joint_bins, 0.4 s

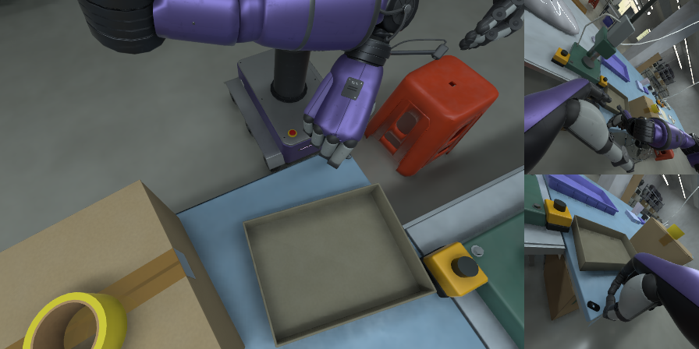R joints 92 32 -103 116 55 -106 136, 683 -246 45, 0 -2 -100, 63 -78 1, 0, tips 29 69 196, 32 93 198, 12 78 113, -17 74 101, -38 72 92. L joints 33 45 -27 139 63 -54 105, 572 55 333, -12 -98 -17, -93 5 35, 168, tips 26 18 216, 37 -182 218, 7 -183 219, -22 -184 213, -49 -181 180. Torso joints 394. Camera 941 -565 669, -40 16 -90, 41 91 -2

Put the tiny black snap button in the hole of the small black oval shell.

126 118 127 127 123 130 125 0 128 128 128 128 128 128 128 128 128 128 128 128 128 128 128 128 128 128 128 128 128 128 255 128 128 128 128 128 128 128 128 128 128 128 128 128 128 128 128
